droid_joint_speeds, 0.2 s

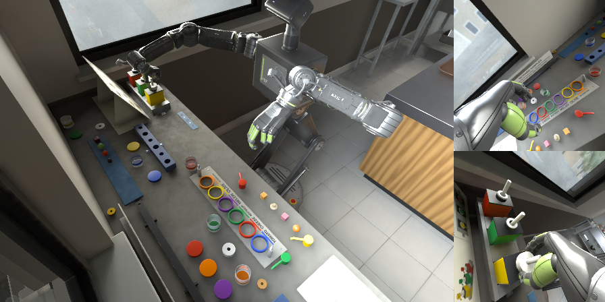R joints 102 41 -114 55 87 -114 141, 509 -459 147, -4 3 -100, -70 -72 0, 41, tips 15 18 124, 24 73 125, 6 74 125, -10 43 56, -22 42 51. L joints 140 72 -106 113 93 -86 40, 426 329 347, -1 0 -100, -100 0 1, 58, tips 15 -11 124, 24 -83 125, 7 -83 125, -10 -40 66, -22 -39 60. Torso joints 456. Base. Camera 872 785 962, -38 -57 -73, -83 55 1

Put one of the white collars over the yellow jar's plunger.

[0.12, 0.18, -0.04, 0.53, -0.29, 0.20, -0.40, 0.52, -0.003, -0.038, 0.003, -0.001, 0.027, 0.003, 0.000, 0.027, 0.004, 0.000, 0.000, 0.000, 0.000, 0.000, 0.000, 0.00, 0.01, 0.00, 0.01, 0.00, 0.00, 0.00, 0.40, 0.000, 0.000, 0.000, 0.000, 0.000, 0.000, 0.000, 0.000, 0.000, 0.000, 0.000, 0.000, 0.000, 0.000, 0.000, 0.000, 0.000, 0.000, 0.00]
